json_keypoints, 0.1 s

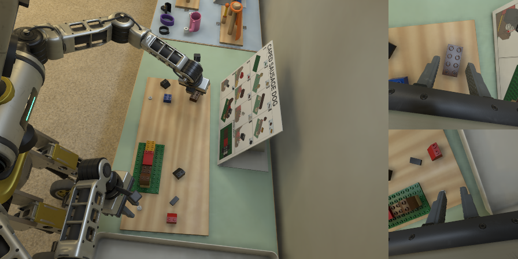R 364 -175 114, 36 -10 -93, -27 -96 0, 26. L 570 343 61, 18 41 -89, 92 -40 0, 48. Base. Camera 445 -465 947, 10 56 -82, 99 -3 11
{"right": {"points": [320.5, -163.2, 225.8, 369.8, -152.9, 114.4, 357.5, -197.0, 114.4]}, "left": {"points": [548.7, 293.6, 168.2, 601.5, 329.6, 61.1, 539.5, 356.7, 61.1]}, "base": [0.0, 0.0, 0.000]}

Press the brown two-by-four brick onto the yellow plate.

{"right": {"points": [320.3, -163.1, 225.8, 369.6, -152.9, 114.5, 357.4, -196.9, 114.4]}, "left": {"points": [552.1, 301.3, 152.3, 604.8, 337.4, 45.2, 542.8, 364.6, 45.2]}}
